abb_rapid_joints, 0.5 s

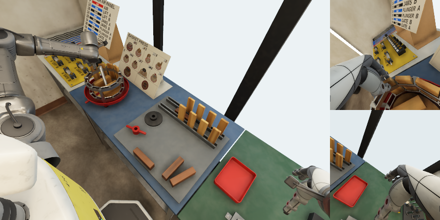R joints 69 95 -53 112 -96 67 -141, 558 -359 305, 0 0 -100, 100 0 0, 104, tips 9 -10 133, 25 112 135, 7 113 135, -11 113 131. L joints 70 101 -92 99 66 -78 118, 496 739 172, 0 -2 -100, 10 -99 2, 7, tips 16 -37 135, 26 -59 136, 7 -61 136, -11 -47 60. Torso joints 748. Base. Camera 211 -175 782, 47 44 -77, 71 -70 3
T_ROB_R: MoveAbsJ [68.7,94.9,-53.2,111.8,-96.4,66.9,-140.7], vmax, fine, tool0;
T_ROB_R: g_MoveTo 103.7;
T_ROB_R: Set_thumb [8.8,-10.0,133.1];
T_ROB_R: Set_index [24.9,112.3,134.9];
T_ROB_R: Set_middle [6.5,112.7,135.3];
T_ROB_R: Set_ring [-11.4,113.1,131.3];
T_ROB_L: MoveAbsJ [69.6,100.5,-92.3,99.3,66.5,-77.6,117.6], vmax, fine, tool0;
T_ROB_L: g_MoveTo 6.9;
T_ROB_L: Set_thumb [16.3,-36.9,134.6];
T_ROB_L: Set_index [26.0,-59.4,135.9];
T_ROB_L: Set_middle [7.2,-60.6,135.6];
T_ROB_L: Set_ring [-11.0,-46.8,60.2];
Set_torso [748.4];
Set_base [0.0,0.0,0.0];

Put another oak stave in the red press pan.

T_ROB_R: MoveAbsJ [68.7,94.8,-53.2,111.8,-96.4,67.0,-140.8], vmax, fine, tool0;
T_ROB_L: MoveAbsJ [69.3,100.4,-92.4,99.1,66.3,-77.2,117.7], vmax, fine, tool0;
T_ROB_L: g_MoveTo 5.6;
T_ROB_L: Set_thumb [16.2,-36.2,135.1];
T_ROB_L: Set_middle [7.3,-60.5,135.6];
T_ROB_L: Set_ring [-11.0,-46.3,60.6];
